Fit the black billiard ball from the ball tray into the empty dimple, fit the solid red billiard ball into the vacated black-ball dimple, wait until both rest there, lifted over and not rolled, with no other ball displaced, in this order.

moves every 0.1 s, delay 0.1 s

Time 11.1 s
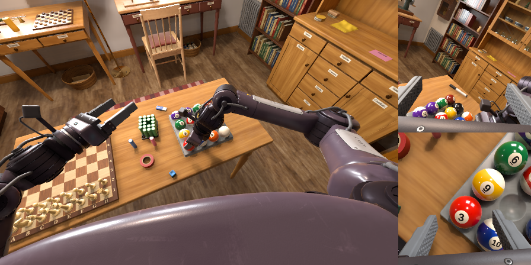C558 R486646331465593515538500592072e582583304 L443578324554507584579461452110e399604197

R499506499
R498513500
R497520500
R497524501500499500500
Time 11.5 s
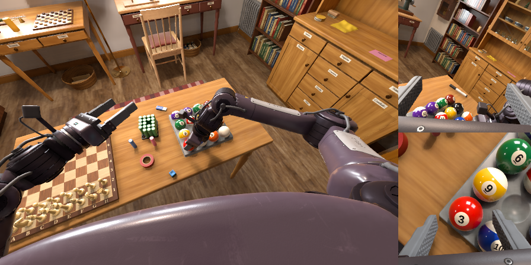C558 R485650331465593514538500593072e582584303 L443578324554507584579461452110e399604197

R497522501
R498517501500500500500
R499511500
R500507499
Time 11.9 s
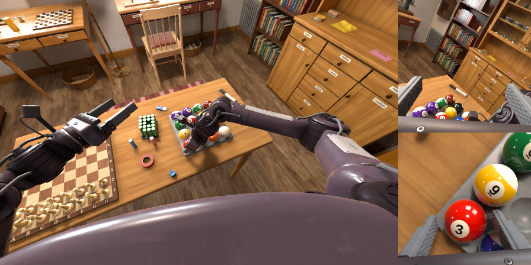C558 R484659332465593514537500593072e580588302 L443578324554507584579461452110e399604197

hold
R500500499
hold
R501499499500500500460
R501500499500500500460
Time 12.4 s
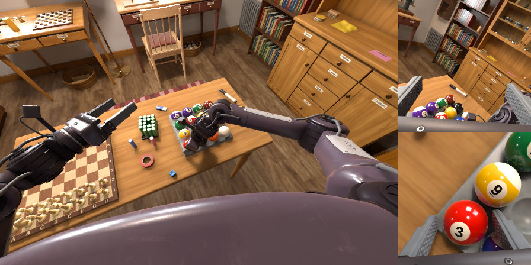C558 R484660332465593514537500593072e580588302 L443578324554507584579461452110e399604197

R500500500500500500460
R500500499500500500460
R501499499500500500460
R501499499500500500490
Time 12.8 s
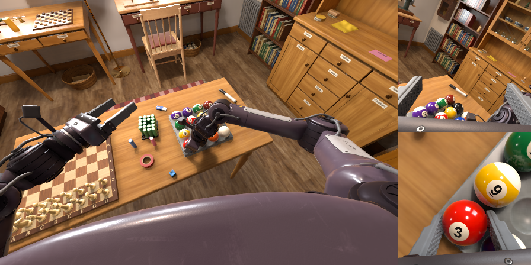C558 R484660332466593514537500593056e579588302 L443578324554507584579461452110e399604197

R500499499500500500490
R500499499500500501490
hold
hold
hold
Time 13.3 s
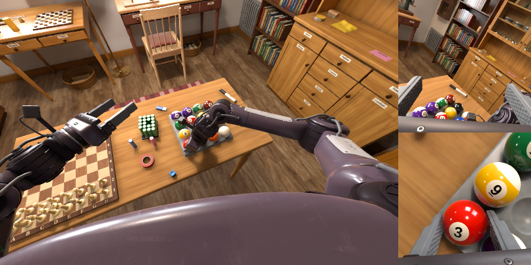C558 R484660332465593514537500593056e580588302 L443578324554507584579461452110e399604197

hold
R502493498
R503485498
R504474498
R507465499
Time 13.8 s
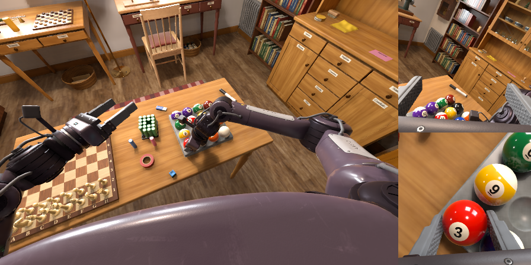C558 R484656332465593514537501593057e581587302 L443578324554507584579461452110e399604197

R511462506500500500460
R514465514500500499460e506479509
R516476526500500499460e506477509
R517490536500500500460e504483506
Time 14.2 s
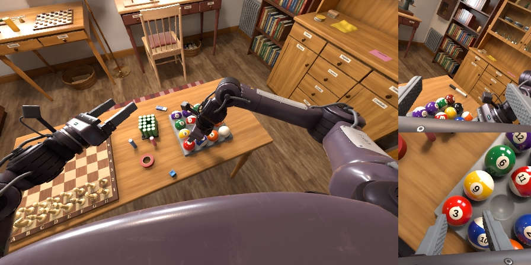C558 R489641336465593514538500593046e583580305 L443578324554507584579461452110e399604197

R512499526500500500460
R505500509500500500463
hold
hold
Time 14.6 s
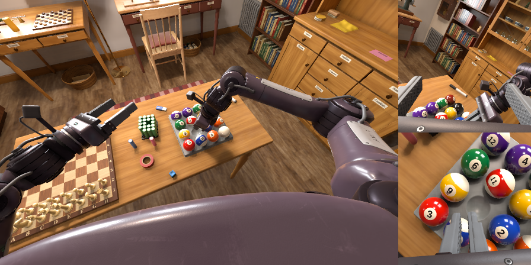C558 R493640345465593514538500593002e585576306 L443578324554507584579461452110e399604197

hold
R499501495500500500540
R497504491500500500540
R493507483500500500540
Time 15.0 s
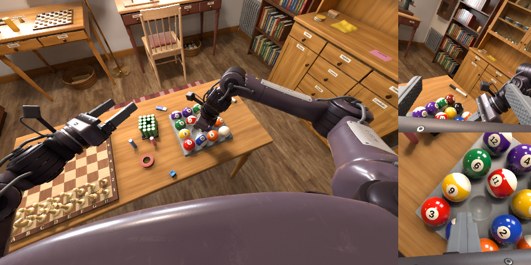C558 R492640344465593514538500593000e585576306 L443578324554507584579461452110e399604197

R489508477500500500540
R489508476500500500540
R490508478500500500540
R493506483500500500530
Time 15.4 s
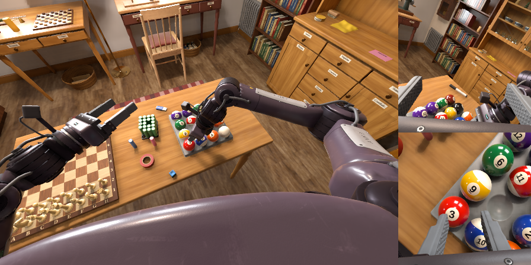C558 R488644335465593514538500593049e583579305 L443578324554507584579461452110e400604197

R496504490
R499502495
hold
R501499499
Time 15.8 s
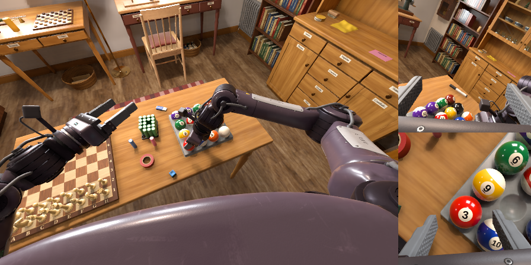C558 R486646331465593514538500593072e582581305 L443578324554507584579461452110e399604197

hold
R500500499
R499506500
R499513500
R498519500
R497523501501500500500
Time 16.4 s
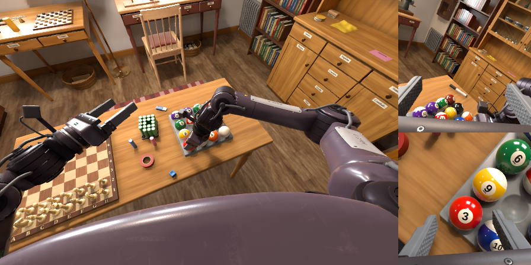C558 R486649331465593514538500593072e582582305 L443578324554507584579461452110e400604197

R497522501
R498517501
R499511500
R499507499
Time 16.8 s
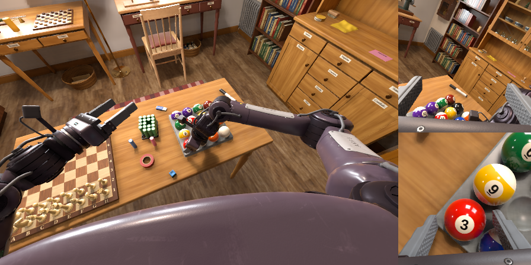C558 R484658332466593514538500593072e580585303 L443578324554507584579461452110e400604197

hold
hold
R500499500500500500460
R501499500500500500460
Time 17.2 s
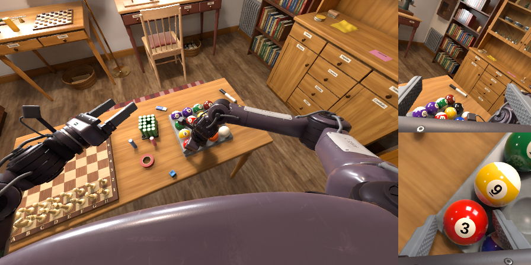C558 R484660332466593514538499593072e580586303 L443578324554507584579461452110e400604197

R501500499500500501460
hold
R500499499500500500500
R500499499500500500460
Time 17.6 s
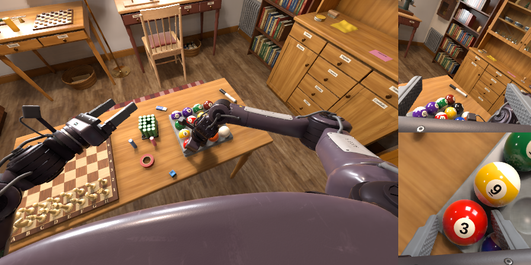C558 R484660332465593514538500593061e580586303 L443578324554507584579461452110e400604197

R500499499500500500490
R500499499500500500490
R500499499500500500490
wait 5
R501493499
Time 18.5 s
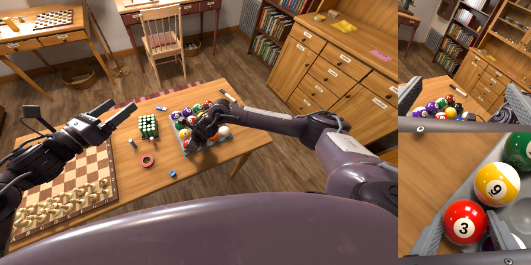C558 R484660332465593514538500593056e580586303 L443578324554507584579461452110e399604197

R503486498
R505474498
R507465498
R511461505
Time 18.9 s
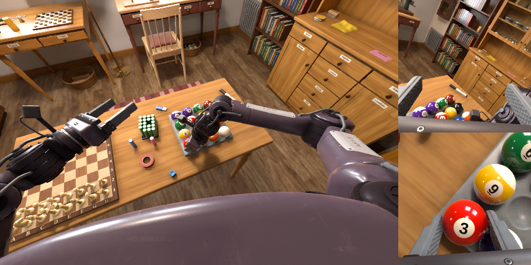C558 R485654332465593514538500593056e581584304 L443578324554507584579461452110e400604197

R514463515
R517476527
R517490536
R515501536
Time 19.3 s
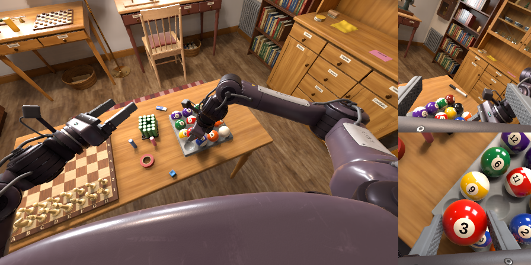C558 R490640338465593514538500593056e584577306 L443578324554507584579461452110e400604197

R511506529
R506509517
R502508507
R501505501
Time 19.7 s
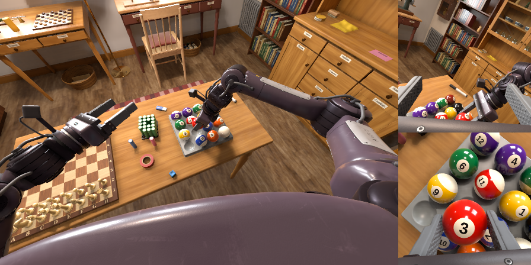C558 R495642351465593514538500593056e584576306 L443578324554507584579461452110e399604197

hold
hold
R499506499
R497514500
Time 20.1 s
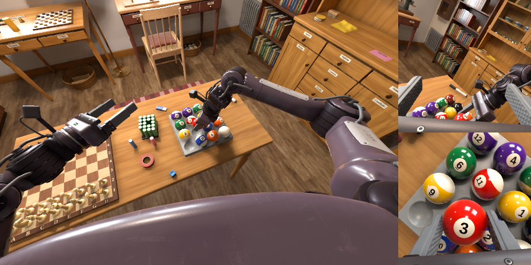C558 R495644351465593514538500593056e584577306 L443578324554507584579461452110e400604197

R496522500
R496525501
R497524500
R497518501
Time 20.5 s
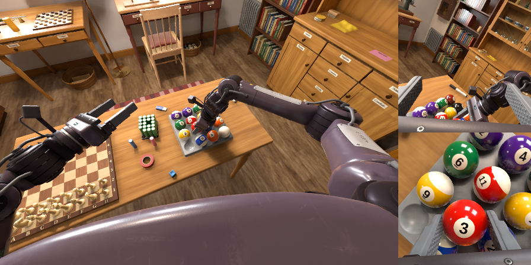C558 R493653352465593514538500593056e581580306 L443578324554507584579461452110e400604197

R499512500
R500507499501500500516
R499503499
hold
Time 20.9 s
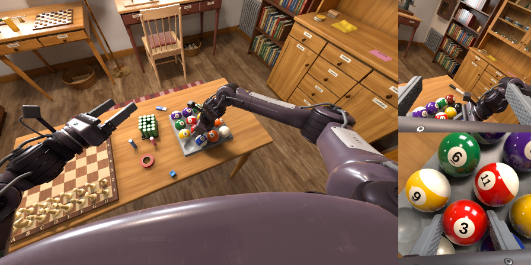C558 R492660352466593514538500593056e580582305 L443578324554507584579461452110e400604197

hold
hold
hold
R502492499
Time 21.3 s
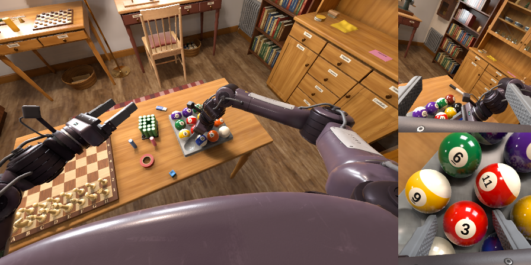C558 R492660352465593515538499593072e579583305 L443578324554507584579461452110e400604197

R503484498
R505471497501500502500
R508462495502500505500
R513458490504500510500
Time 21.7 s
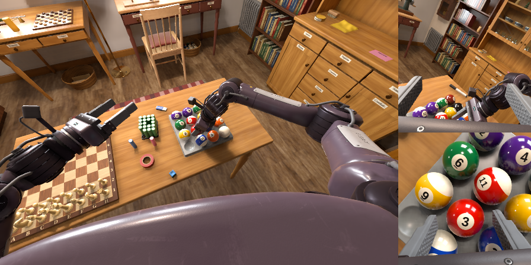C558 R493651352463592516538499593072e582580305 L443578324554507584579461452110e400604197

R518460485505501514500
R524466479506501516500
R528471475506500517500
R530474472506500517500
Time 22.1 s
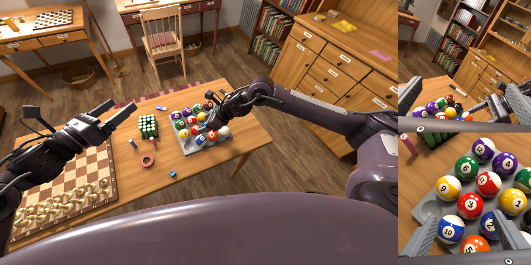C558 R501635345446581524539499592072e601575294 L443578324554507584579461452110e399604197

R530476471507500517500
R526479474506500515500
R522482478505500513500
R516486484504500510500
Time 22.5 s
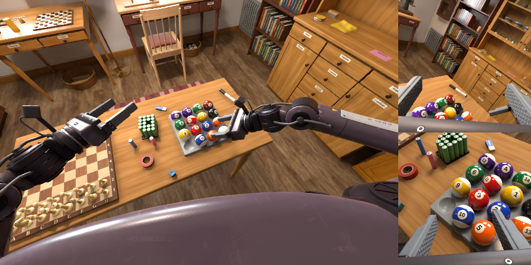C558 R513625334429564530539500592072e619562271 L443578324554507584579461452110e399604198

R510491490502500506500
R504496495501500503500
hold
hold
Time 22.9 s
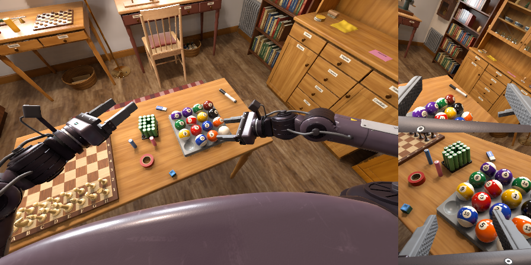C558 R517622330425557532539500592072e623552263 L443578324554507584579461452110e399604198

hold
hold
hold
hold
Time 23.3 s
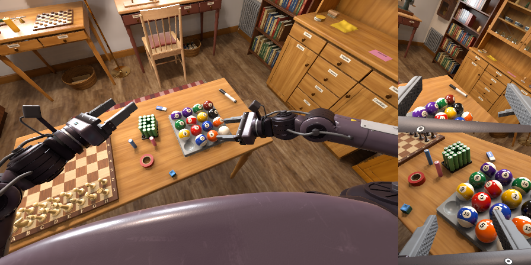C558 R517622330425557532539500592072e623552263 L443578324554507584579461452110e399604198

hold
hold
hold
hold
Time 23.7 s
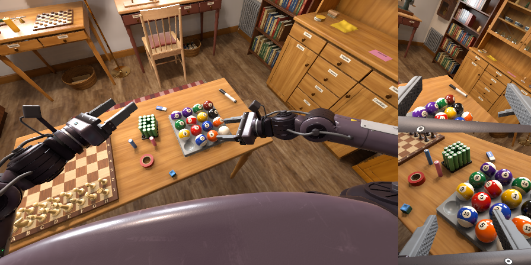C558 R517622330425557532539500592072e623552263 L443578324554507584579461452110e399604198

hold
hold
hold
hold
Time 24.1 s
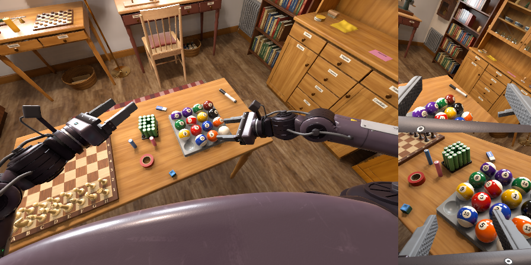C558 R517622330425557532539500592072e623552263 L443578324554507584579461452110e399604198

hold
hold
hold
hold
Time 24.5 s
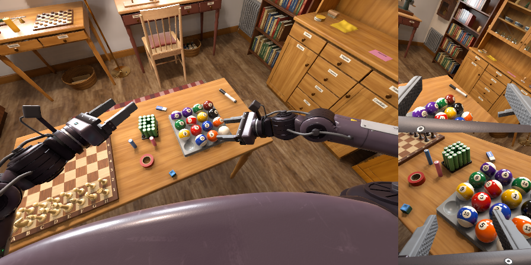C558 R517622330425557532539500592072e623552263 L443578324554507584579461452110e399604198

done
